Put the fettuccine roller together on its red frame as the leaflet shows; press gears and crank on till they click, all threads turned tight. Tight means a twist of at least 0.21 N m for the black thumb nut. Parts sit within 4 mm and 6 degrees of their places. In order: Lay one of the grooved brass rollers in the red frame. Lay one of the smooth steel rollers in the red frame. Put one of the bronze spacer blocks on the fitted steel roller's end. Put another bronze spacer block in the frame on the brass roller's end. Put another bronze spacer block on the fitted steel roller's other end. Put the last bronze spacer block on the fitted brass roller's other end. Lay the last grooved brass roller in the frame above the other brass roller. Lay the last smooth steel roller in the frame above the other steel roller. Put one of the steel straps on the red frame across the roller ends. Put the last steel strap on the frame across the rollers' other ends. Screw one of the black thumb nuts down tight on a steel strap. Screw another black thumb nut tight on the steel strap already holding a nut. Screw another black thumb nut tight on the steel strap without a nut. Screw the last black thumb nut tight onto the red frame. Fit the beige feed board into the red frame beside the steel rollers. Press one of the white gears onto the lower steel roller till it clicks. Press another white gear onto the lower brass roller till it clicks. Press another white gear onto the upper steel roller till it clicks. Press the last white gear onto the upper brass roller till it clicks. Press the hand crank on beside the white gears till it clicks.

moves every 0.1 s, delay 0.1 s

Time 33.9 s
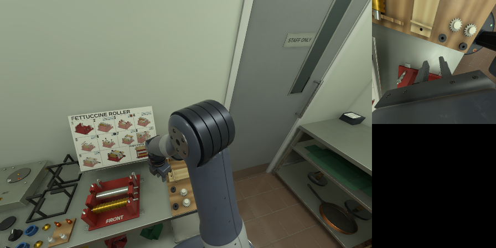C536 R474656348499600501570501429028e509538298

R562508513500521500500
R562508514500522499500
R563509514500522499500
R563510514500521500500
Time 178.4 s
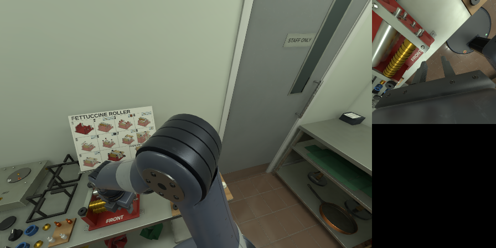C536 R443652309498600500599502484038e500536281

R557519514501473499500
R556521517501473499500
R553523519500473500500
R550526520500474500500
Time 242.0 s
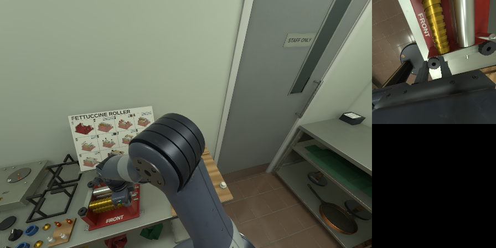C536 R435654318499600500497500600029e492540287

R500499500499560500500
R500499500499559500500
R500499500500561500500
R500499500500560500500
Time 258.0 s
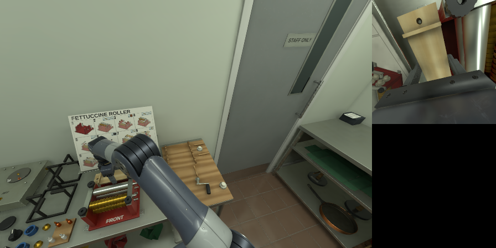C536 R402666354499600500526500403067e466571311

R501504499
R501504500
hold
R501500500
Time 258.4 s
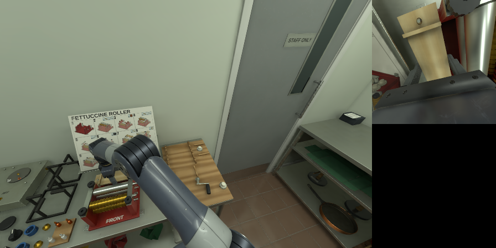C536 R402668354499600500526500403067e466572311

R501499499
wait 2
R502499499500500500510
R502499500500500500506
R501499502
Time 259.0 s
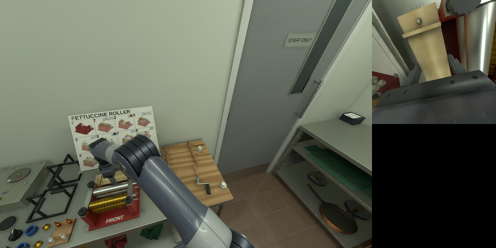C536 R402668354499600500526500403076e465572311

hold
hold
hold
R501495501
R501487502
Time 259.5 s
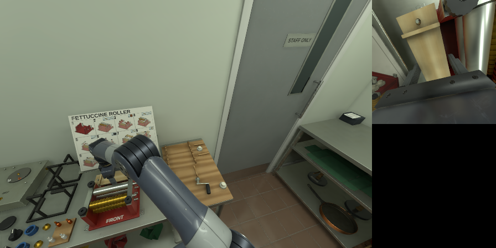C536 R402668354499600500526500403073e466572311

R501477502
R501469501
R506469499
R514473500500499499500
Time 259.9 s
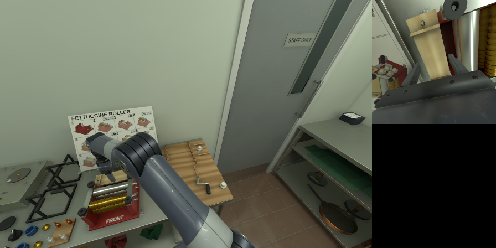C536 R403657354499600500526501404073e469567309

R526477501501499498500
R538481501501499497500
R549484503501498496460
R557488506501498496460
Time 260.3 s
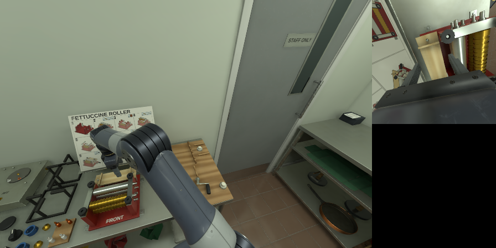C536 R418648356503600502528501404068e478557307

R561491509501498496461
R562494512501498496500
R561497516501498496500
R560499520501498495500
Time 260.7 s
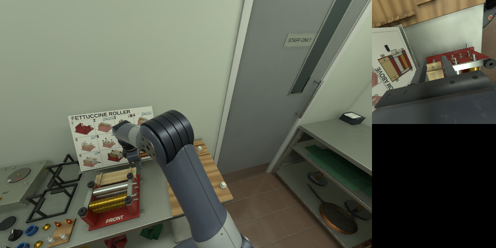C536 R444646361508600504531501405032e491547306

R558501524501498495500
R556503528502498496500
R554504531502498496500
R553506534502498496500
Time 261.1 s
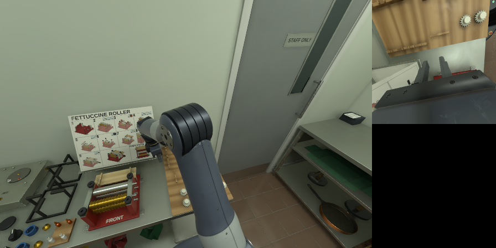C536 R468647374514599506534501406029e500546309

R550508536502498495500
R548509538502498495500
R546510540502497496500
R545512541502497496500
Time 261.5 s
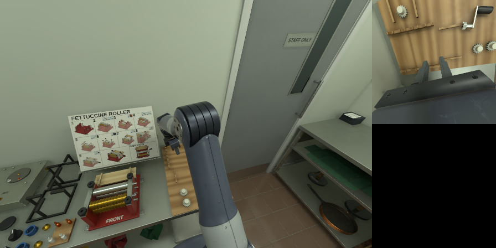C536 R489652390520597509538501407029e506550319

R544515542502498496500
R541518542502498496500
R540521541502498496500
R538525540502498496500
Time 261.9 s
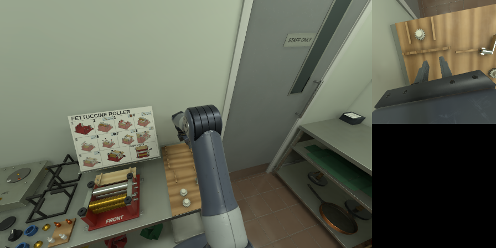C536 R508660409526596512541500409029e511560332

R533528533502498496500
R527530525502498497500
R518526516502499498500
R510519508
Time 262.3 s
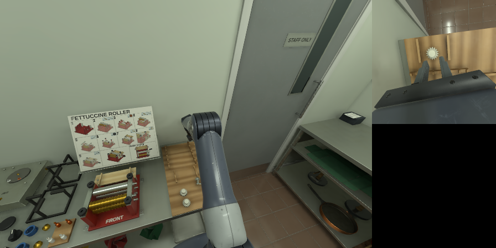C536 R519672420530594514543500410029e515571341

R505511503
R503504500
hold
R500499499
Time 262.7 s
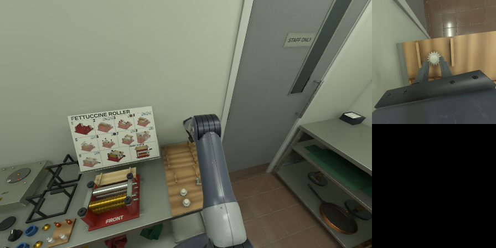C536 R521675421530594515543501410029e516573343

hold
hold
hold
R499500499
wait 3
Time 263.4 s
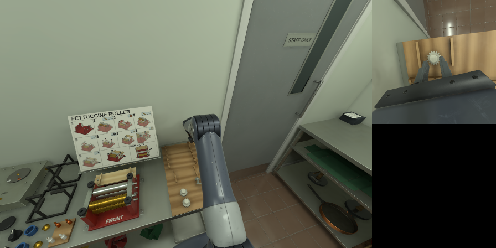C536 R520675421530594515543501410029e515573343

R502505501501499500500
R504511502
R505513501500500499500
R505511501500500500481
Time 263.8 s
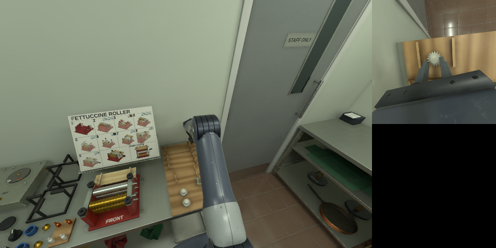C536 R521679422530594516543501410029e516576344

R503507501
hold
hold
hold
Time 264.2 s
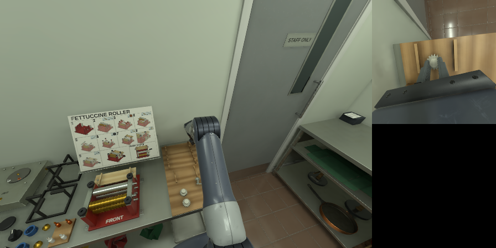C536 R522681423530594516544501410020e516577345

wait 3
R500499499
R500493498
R498485497499501502500
R493479491497501506500
R488478484495501510500
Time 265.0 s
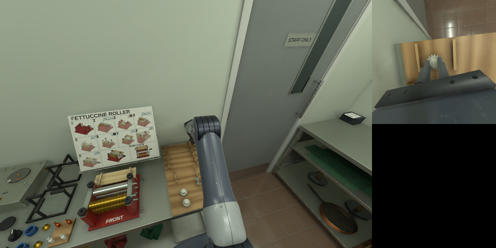C536 R521677422528595515543501410020e517573343

R479481473494502515500
R470485463492502519500
R463489455490502521500
R459492451490503523500
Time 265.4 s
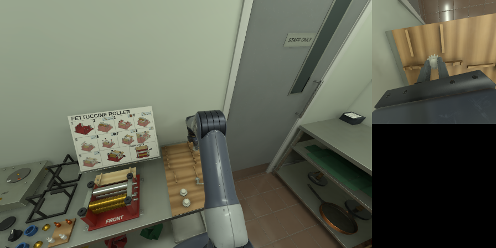C536 R511670409505600504540502409020e518563336

R457495450490503524500
R456497450490503525500
R457499451490503525500
R456500451490503525500
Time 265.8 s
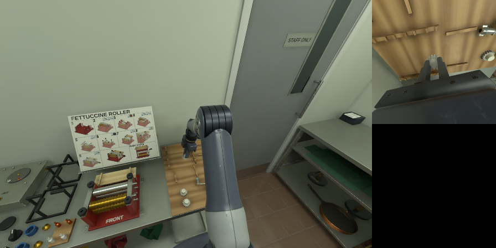C536 R492668388471595491536502407020e519556330

R456501451491502525500
R456502452492502525500
R455502453491503525500
R454503454491503525500
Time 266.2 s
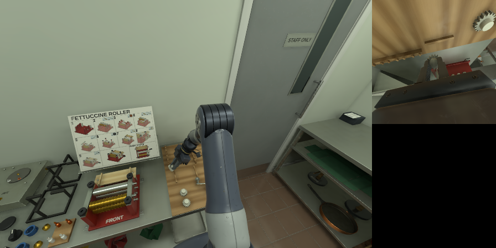C536 R473669367439577481532502405020e517556329

R454503457492503525500
R455503460493503524500
R460502468494502521500
R465500475495502517500
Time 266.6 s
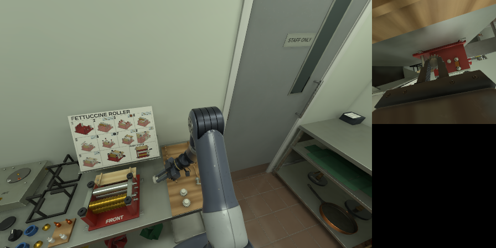C536 R454670350416549477527501404020e510564335

R474500484497501511500
R483500491498500506500
R492500496
R498499498500500501500
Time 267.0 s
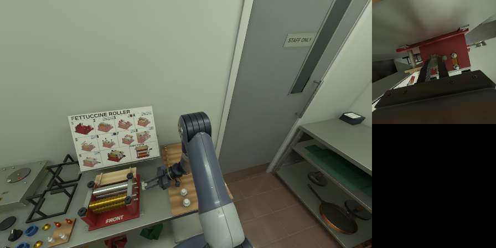C536 R443670344410535476526500403020e504568337

hold
hold
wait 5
R500499499
R498499499
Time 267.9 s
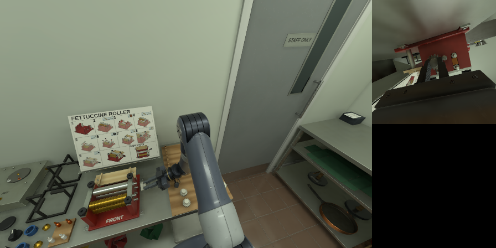C536 R443670344409535476526501403020e504568337

R496499498
R495499498500501500500
R495499498
R495499498
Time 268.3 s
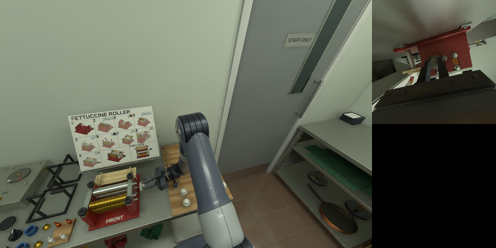C536 R441670344409535477525501403020e503568336

R495499498
R496499498
R496499498
R495499498
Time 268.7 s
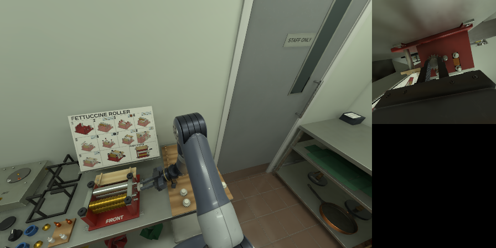C536 R439670343409535477525501403020e501568335

R495499498
R495500498
R495500498
R495499498
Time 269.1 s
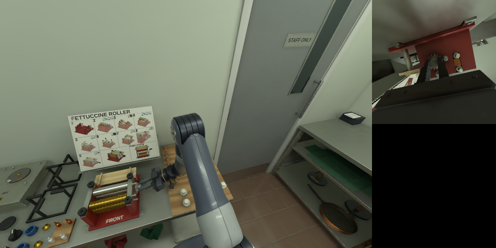C536 R436670342409535477525501403020e499568335

hold
R500499499
R502499500
R504499500
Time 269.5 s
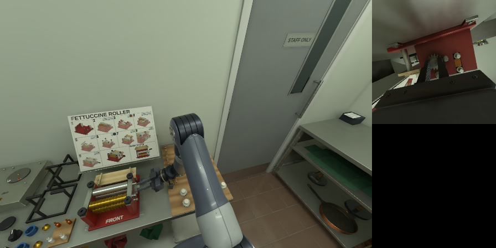C536 R436670342409535477525501403020e499568335

R505499500
hold
hold
R503499500500500500510
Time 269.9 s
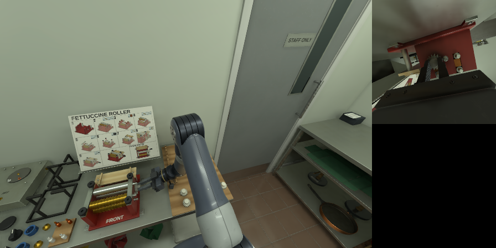C536 R436670342409535477525501403020e499568335

R502500499500500500509
hold
R502499500
R508497502
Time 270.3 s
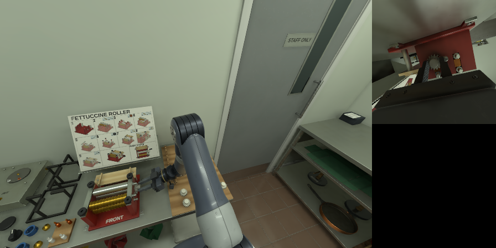C536 R437670342409535477525501403029e500568335

R516496503501500498500
R523496503503500489500
R528497502505499478500
R535497500508499470500
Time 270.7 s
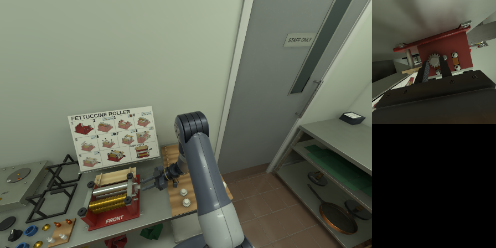C536 R444669344414545478525500403029e505560330

R541497498509500466500
R544497497510500464500
R545498497510500463500
R545499496510500464500
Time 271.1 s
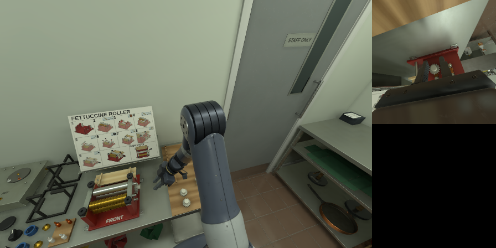C536 R462668343447584486526501403029e509544311

R545500496509500465500
R546503496509500464500
R545506497510500464500
R539510498509500467500
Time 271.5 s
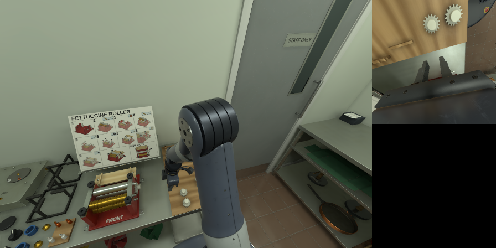C536 R480669342496600500526501403029e507540301

R531513499507500472500
R521513501505500480500
R512512501503500489500
R506507500502500495500
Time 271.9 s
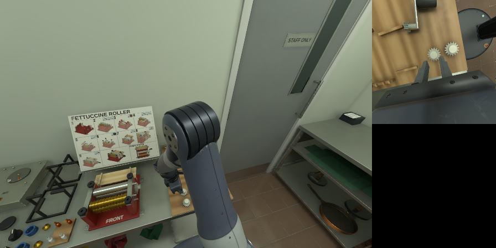C536 R492674342530595509526501403029e499544305

hold
R501500499
hold
hold
hold
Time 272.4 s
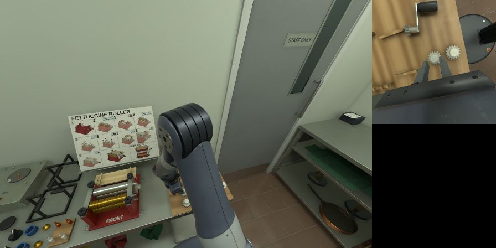C536 R492675342532594510526501403029e498545306

R503506500
R505512500499500500500
R506513501
R505511501500500500481
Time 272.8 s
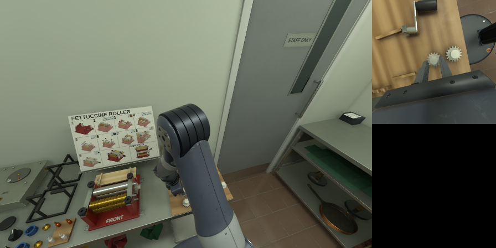C536 R494679342532594509526500404029e496547309

R504507500
hold
hold
hold
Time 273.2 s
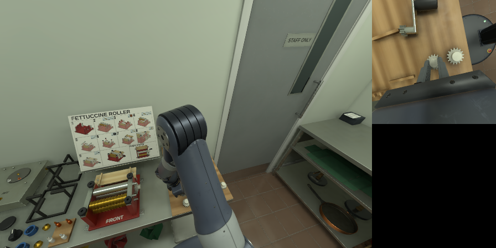C536 R495681342532594509526500403020e496548310

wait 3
R501499500
R500493500500500502500
R499487499499500505500
R491484496496500513500
R482485494494500521500
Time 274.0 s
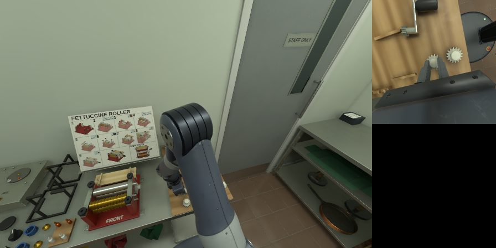C536 R493677342523597507526500403020e501544307

R474489492492500527500
R468492491492500530500
R465494491492500531500
R465497491492500531500
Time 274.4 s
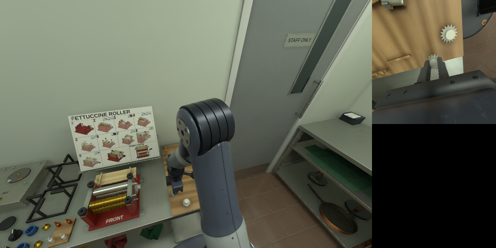C536 R480673338482598495526500403020e509541305

R465498491491500532500
R463498489490500535500
R461498489491500536500
R461497490491500537500
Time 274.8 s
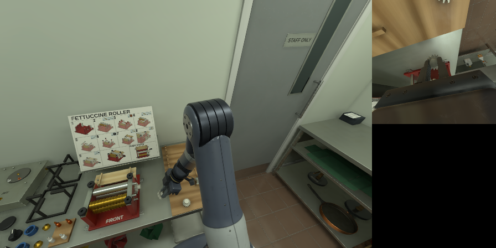C536 R464672334439577483526500403020e510547317

R463496491491500536500
R469495492492501532500
R476495493493501524500
R482496494495500515500
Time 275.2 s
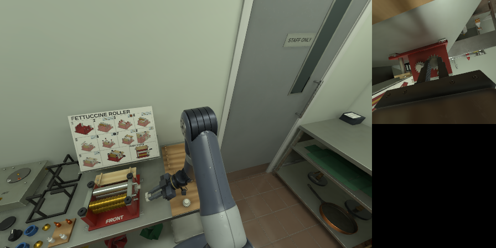C536 R451671331412541477525500403020e507563333

R488498495498500507500
R495499496499500503500
hold
hold
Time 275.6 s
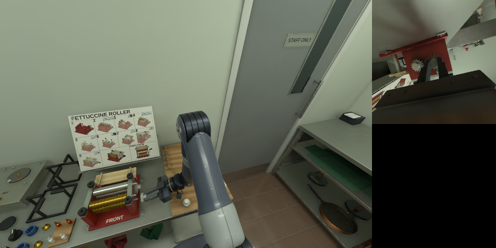C536 R447670329409534476525500403020e504566335

hold
R500500499
R498500499501500500500
R496499499
R496499498
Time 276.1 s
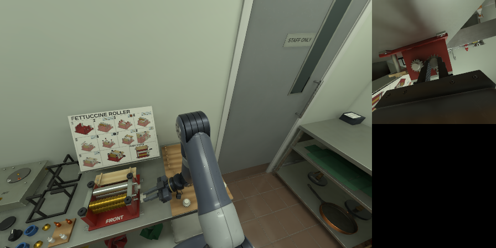C536 R446670329409535476525501403020e503566335

R496499498
R496499498
R496499498501500501500
R496499498
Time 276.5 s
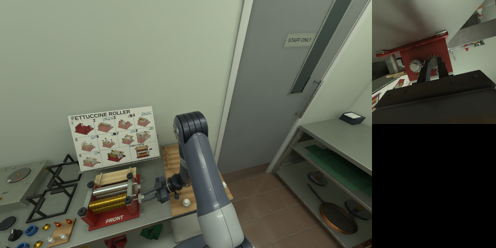C536 R444670329409534477525501403020e502566334

R496500498
R496500498
R496499499
R496499499
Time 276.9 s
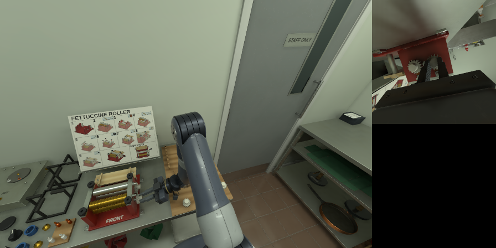C536 R442670328409534477525502403020e500566333

R496499498
R496499498
R496500498
R496500498500500500500
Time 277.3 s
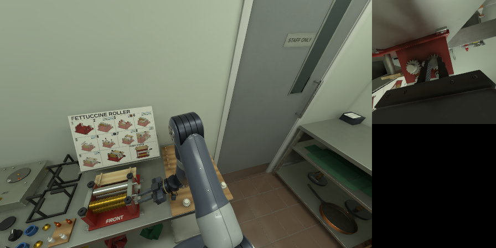C536 R440670328409534476526502403020e498566333

R496499499
R499499499
R502499500
R504499501
